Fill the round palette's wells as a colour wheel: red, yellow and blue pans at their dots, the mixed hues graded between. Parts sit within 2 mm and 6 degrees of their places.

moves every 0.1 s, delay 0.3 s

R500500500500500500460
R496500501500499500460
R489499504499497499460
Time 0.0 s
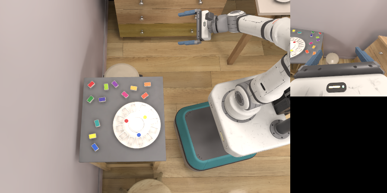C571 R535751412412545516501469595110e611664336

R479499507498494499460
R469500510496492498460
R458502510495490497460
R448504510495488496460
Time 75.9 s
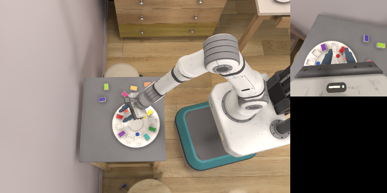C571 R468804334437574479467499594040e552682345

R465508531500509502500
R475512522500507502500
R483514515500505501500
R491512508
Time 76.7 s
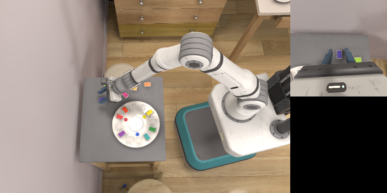C571 R444810355431572490485500599040e538693353

hold
hold
R500504499
R500509499500501501500
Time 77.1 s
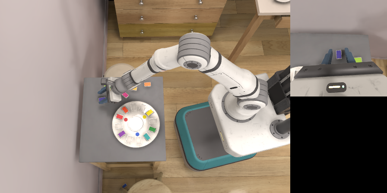C571 R444811355431572490485500599040e538694353

R500511499
R500510500
R500507500
R500505500
hold
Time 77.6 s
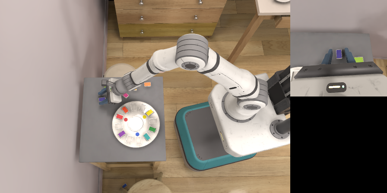C571 R444814355430571490486499599040e536696353

hold
hold
R500500500500500500475
hold
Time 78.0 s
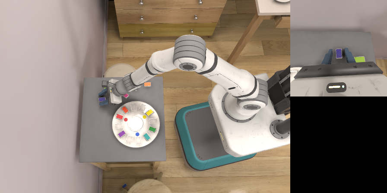C571 R444816355430571490486499599040e535697353

hold
hold
hold
hold
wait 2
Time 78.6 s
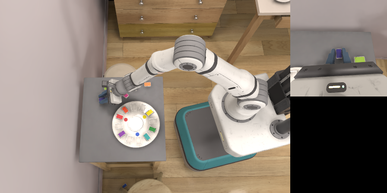C571 R444816355430571490486499599020e535697353

R500500500500500500495
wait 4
R500494500500496500500
R500487499500492500500
R502479497500488500500
R505477492500484500500
R511479484500482500500
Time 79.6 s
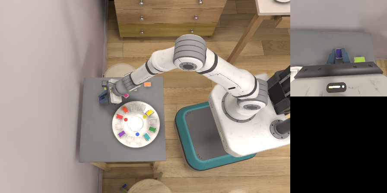C571 R444814355431571487481499598019e536696354

R518483476500480500500
R525486466500480500500
R528488460500480500500
R530494456500480499500
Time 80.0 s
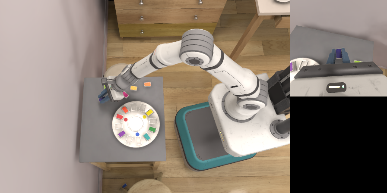C571 R448806349436571472459499591019e541691355

R531497456500480499500
R531500456499480500500
R531499456499479500500
R531500456500479500500
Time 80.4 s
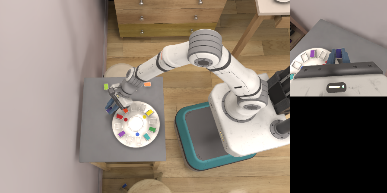C571 R459803332446572456436499576019e546686351

R530500458500480500500
R528503462500481500500
R523507468499483499500
R517512476500487499500
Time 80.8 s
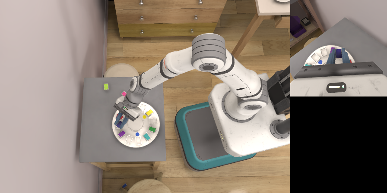C571 R471803315460572443417498556019e548685345

R512514484500490500500
R507512492
R502509497
hold
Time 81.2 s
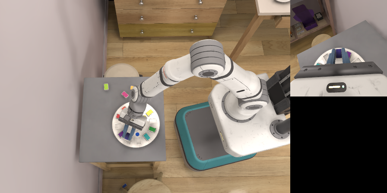C571 R479807304473572437408499539019e545687342

R500503500
hold
hold
hold
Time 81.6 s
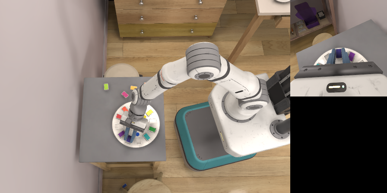C571 R479809303473572436407499537019e543688341

R500502500
R499505500
R499507500
R500506501
R501505501
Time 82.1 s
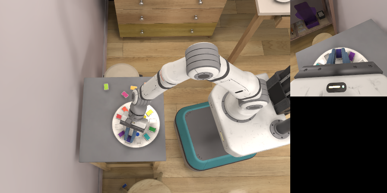C571 R479811303473572436407499537019e542689341

R501504500
R500503500
R500502500
hold
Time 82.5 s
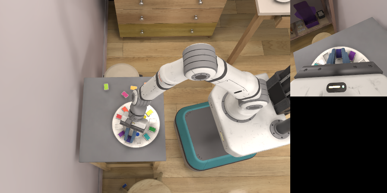C571 R479813304473572436407499537019e541690342

hold
R500500500500500500520
hold
hold
hold
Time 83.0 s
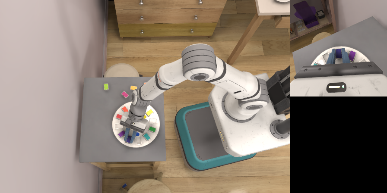C571 R479813304473572436407499537019e540691342

hold
hold
hold
hold
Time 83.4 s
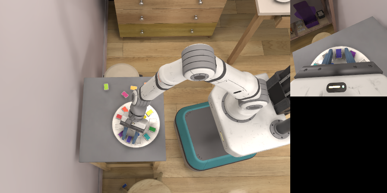C571 R479813304473572436407499537039e540691342

R500494500500503500500
R499488501500507500500
R498481504500513500500
R495478510500517500500
R490481521500519500500
R485487533500520500500
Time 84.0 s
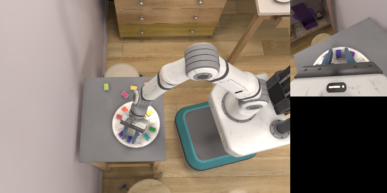C571 R479809304468572438411499545039e544687341

R478494545500520500500
R475498553500521500500
R473500557500521500500
R473500558501521500500
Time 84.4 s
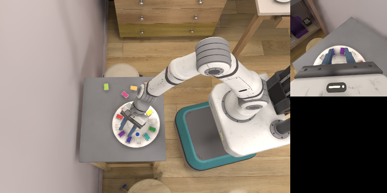C571 R473804316452572449426499568039e550683344

R473500558501520500500
R473500558500520500500
R473500558500521500500
R473500557500521500500
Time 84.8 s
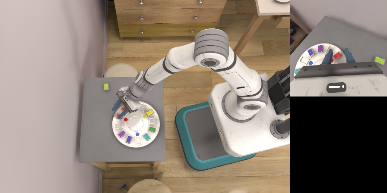C571 R463803339440572464448499586039e549684352

R477505551501520500500
R480510544501518500500
R485514532501514500500
R490514523500510500500
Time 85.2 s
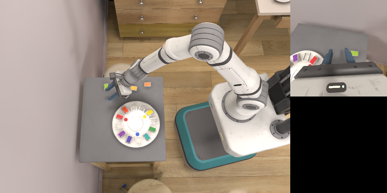C571 R453804362433572482474500597039e546688358

R495512512500506500500
R498508504
R500505499
hold
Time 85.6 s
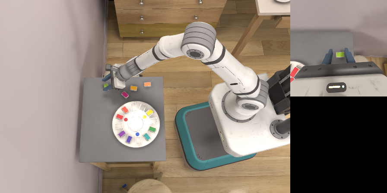C571 R448809372431572492489500599039e541692361

hold
R500500500
hold
hold
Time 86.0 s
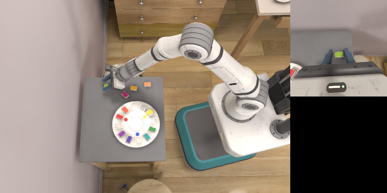C571 R448811372431572493489500599039e540693361

hold
R500504500
R500508500
R500511500
R500510500
R500508500
R500504500
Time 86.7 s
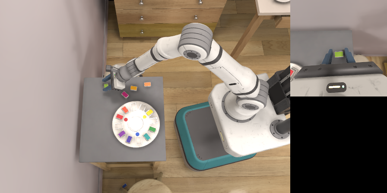C571 R448813372431572493489500599039e539695362

R500502500
hold
hold
hold
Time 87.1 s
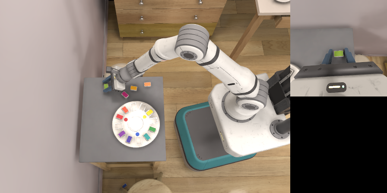C571 R448816372431572493489500599039e537696362

R501499500500499500488
hold
R500500500500500500500
hold
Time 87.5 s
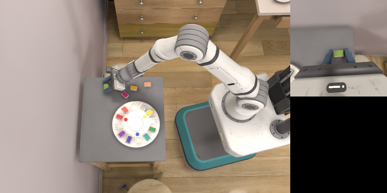C571 R448816372431572493489500599039e537696362

hold
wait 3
R500494500499503499500
R501488500498506498500
R502480499496510497500
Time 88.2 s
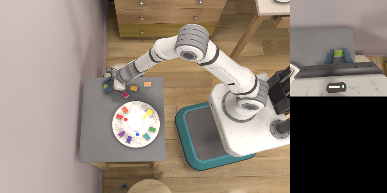C571 R448816372431572493489500599031e537696362

R504478498495513496500
R509479495494516495500
R515483491494517493500
R521486486494517492500
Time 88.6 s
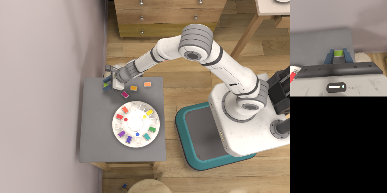C571 R449809372433574497501505600031e542692359

R524488483494517492500
R527493480494517491500
R527498480495517491500
R528502481496518491500
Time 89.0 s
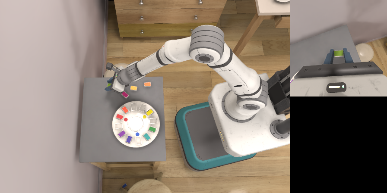C571 R456803367441580506525512596031e549685353

R528502482498518492500
R528501481499519493500
R528500481499519493500
R528501481500519494500
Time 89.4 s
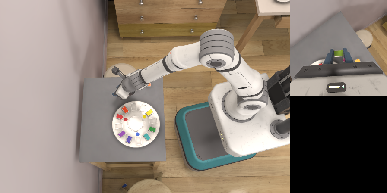C571 R467803359453587514549513586031e553681346

R528500481501519494500
R528500480502519495500
R528500480503519496500
R528500480505519498500
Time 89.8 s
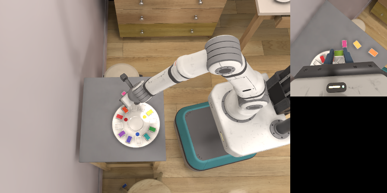C571 R478803351465591524571509570031e557678340

R529499481506519499500
R529499481508518500500
R528499481509517501500
R528499480511516502500
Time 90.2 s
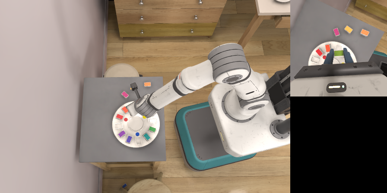C571 R489803343476590537587503549031e559678332

R527500480511515503500
R525503482512514504500
R521508485512512504500
R516512489511509503500
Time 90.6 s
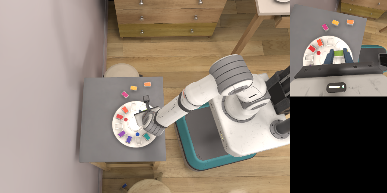C571 R500803335484583553596501529031e560679323

R511514492509506501500
R506512496
R502509498
R500505500
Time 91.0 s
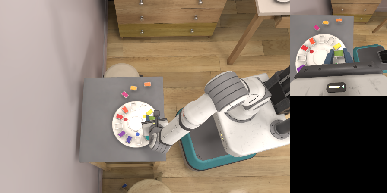C571 R507807330489574567599501515031e555684313

R500503500
hold
hold
hold
